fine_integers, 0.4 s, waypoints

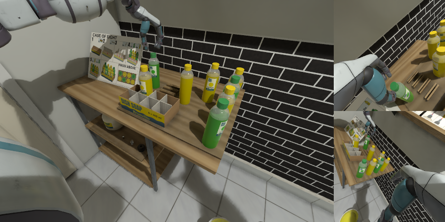R 576 -159 343, 0 0 -100, 77 64 0, 119, tips 21 -14 152, 30 130 154, 6 130 155. L 765 597 253, -1 1 -100, -99 17 1, 48, tips 21 -24 153, 30 -92 155, 6 -92 154. Base. Camera 244 55 451, 58 49 -65, 65 -76 0
57618,-15853,34279,-13283,-28467,21,11900,2130,-1360,15190,2992,12961,15359,577,13028,15451,76489,59740,25276,20188,-23982,-204,4803,2141,-2383,15290,3009,-9235,15478,595,-9217,15407,0,0,0

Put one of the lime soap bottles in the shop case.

57621,-15833,34272,-13279,-28462,14,11900,2124,-1353,15192,2996,12954,15362,572,13022,15453,76658,59894,24331,20401,-23978,-195,4803,2145,-2536,15341,3010,-9033,15478,596,-9070,15455,20,1,2
